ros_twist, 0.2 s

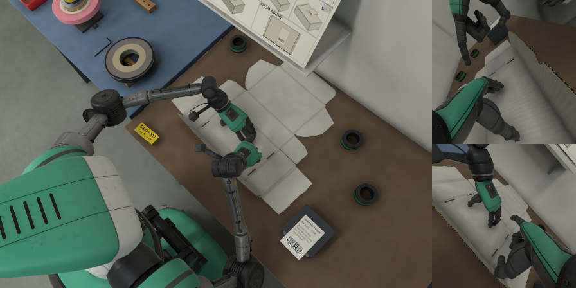R 468 -47 108, -8 -1 -100, 97 21 -8, 56, tips 17 21 107, 26 141 100, 6 44 74, -10 40 66, -21 39 60. L 547 71 17, 1 -1 -100, -5 100 -1, 96, tips 15 12 123, 21 -106 124, 3 -106 125, -13 -107 122, -28 -104 102. Base. Camera 235 -327 1183, 19 33 -92, 71 -70 -11

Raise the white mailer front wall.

right_twist: {linear: {x: -0.005, y: -0.020, z: 0.008}, angular: {x: -0.01, y: 0.04, z: 0.15}}
right_gripper: {position: 0.056}
right_thumb: {thumb_x: 0.000, thumb_y: 0.000, thumb_z: 0.000}
right_index: {index_x: 0.000, index_y: 0.000, index_z: 0.000}
right_middle: {middle_x: 0.000, middle_y: 0.000, middle_z: 0.000}
right_ring: {ring_x: 0.000, ring_y: 0.000, ring_z: 0.000}
right_little: {little_x: 0.000, little_y: 0.000, little_z: 0.000}
left_twist: {linear: {x: -0.163, y: -0.018, z: 0.034}, angular: {x: 0.01, y: -0.01, z: -0.12}}
left_gripper: {position: 0.096}
left_thumb: {thumb_x: 0.000, thumb_y: 0.000, thumb_z: 0.000}
left_index: {index_x: 0.000, index_y: 0.000, index_z: 0.000}
left_middle: {middle_x: 0.000, middle_y: 0.000, middle_z: 0.000}
left_ring: {ring_x: 0.000, ring_y: 0.000, ring_z: 0.000}
left_little: {little_x: 0.000, little_y: 0.000, little_z: 0.000}
cmd_vel: {linear: {x: 0.000, y: 0.000}, angular: {z: 0.00}}
